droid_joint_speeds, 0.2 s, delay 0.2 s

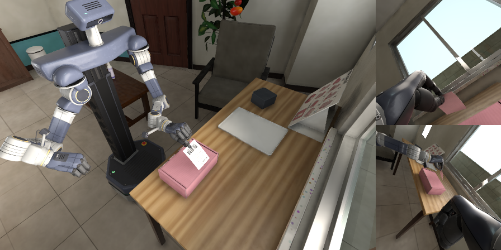R joints 91 52 -39 99 90 -108 -44, 352 -424 962, 14 11 -98, 76 63 18, 0, tips 21 45 80, 17 48 124, 6 44 74, -10 40 66, -22 39 60. L joints -17 34 -34 80 -63 -47 71, 629 -94 969, 86 -9 -50, -50 6 -86, 0, tips 16 -39 124, 17 -50 125, 6 -44 67, -10 -42 59, -21 -41 54. Torso joints 501. Base. Camera 939 -533 1621, -41 58 -70, 83 56 -2

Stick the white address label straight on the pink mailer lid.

[0.00, 0.00, 0.00, -0.01, 0.00, 0.00, -0.01, 1.00, 0.000, 0.000, 0.000, 0.000, 0.000, 0.000, 0.000, 0.000, 0.000, 0.000, 0.000, 0.000, 0.000, 0.000, 0.000, -0.01, 0.01, 0.00, -0.01, 0.00, 0.00, 0.00, 1.00, 0.000, 0.000, 0.000, 0.000, 0.000, 0.000, 0.000, 0.000, 0.000, 0.000, 0.000, 0.000, 0.000, 0.000, 0.000, 0.000, -0.004, -0.037, 0.01]
